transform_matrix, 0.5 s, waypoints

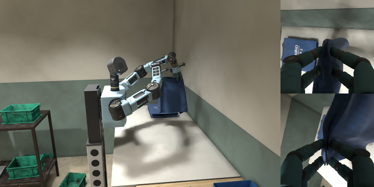R 433 309 437, 28 72 -64, 29 -70 -66, 4, tips 19 -10 131, 19 10 130, -19 8 130, -19 -12 132. L 599 309 439, 37 25 -90, 10 -97 -23, 4, tips 18 10 128, 19 -11 129, -19 -12 129, -19 9 128. Base. Camera 111 -1409 801, 8 96 -27, 100 -9 -2
right matrix: 0.917 0.286 0.279 0.433 0.000 -0.698 0.716 0.309 0.399 -0.657 -0.640 0.437; gripper: 0.004; thumb: 0.019 -0.010 0.131; index: 0.019 0.010 0.130; middle: -0.019 0.008 0.130; ring: -0.019 -0.012 0.132
left matrix: 0.926 0.098 0.366 0.599 0.002 -0.967 0.254 0.309 0.378 -0.234 -0.895 0.439; gripper: 0.004; thumb: 0.018 0.010 0.128; index: 0.019 -0.011 0.129; middle: -0.019 -0.012 0.129; ring: -0.019 0.009 0.128
base: 0.000 0.000 0.000

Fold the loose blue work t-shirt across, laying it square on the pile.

right matrix: 0.914 0.296 0.278 0.433 0.004 -0.690 0.724 0.309 0.406 -0.660 -0.632 0.437; gripper: 0.000; thumb: 0.019 0.017 0.114; index: 0.019 -0.026 0.105; middle: -0.019 -0.027 0.105; ring: -0.019 0.029 0.102
left matrix: 0.925 0.098 0.367 0.599 0.002 -0.967 0.255 0.310 0.380 -0.235 -0.895 0.439; gripper: 0.000; thumb: 0.018 -0.009 0.118; index: 0.019 0.021 0.108; middle: -0.019 0.021 0.108; ring: -0.019 -0.021 0.109
